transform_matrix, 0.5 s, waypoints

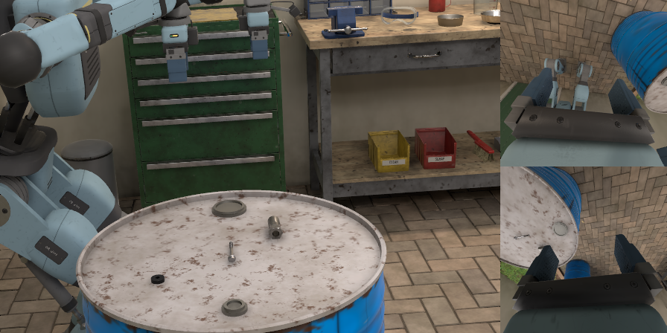R 390 -419 1162, 0 0 -100, 0 100 0, 94. L 585 -76 1124, 0 0 -100, 0 -100 0, 94. Camera 490 -2130 1559, 2 94 -35, 100 -5 -6
right matrix: -1.000 0.000 0.000 0.390 0.000 1.000 0.000 -0.419 0.000 0.000 -1.000 1.162; gripper: 0.094
left matrix: 1.000 0.001 0.000 0.585 0.001 -1.000 0.000 -0.076 0.000 0.000 -1.000 1.124; gripper: 0.094

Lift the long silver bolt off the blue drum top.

right matrix: -0.993 0.117 0.000 0.396 0.117 0.993 0.001 -0.443 0.000 0.001 -1.000 1.147; gripper: 0.079
